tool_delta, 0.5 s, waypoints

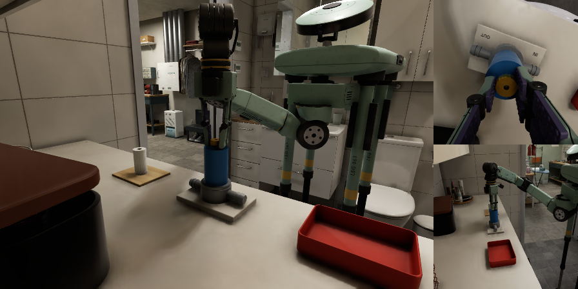R -2 132 545, 0 100 0, 96 0 -29, 25. Base. Camera 297, 0 26 97, 100 0 0

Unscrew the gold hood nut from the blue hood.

R501501498500500546511 B500500500
